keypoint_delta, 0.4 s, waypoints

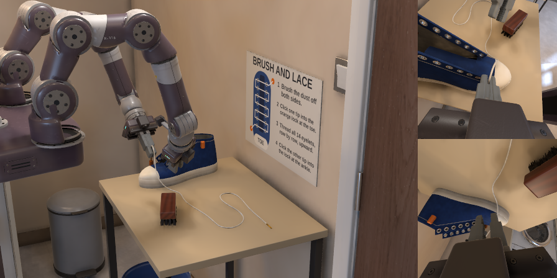R -104 679 1617, -14 79 60, -62 40 -67, 14. L -190 696 1766, 40 64 -66, -86 0 -51, 2. Base. Camera 782, 0 35 94, 100 1 0

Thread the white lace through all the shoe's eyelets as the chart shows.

R546492482490517481523522467 L501510499503502502495502498 B500500500
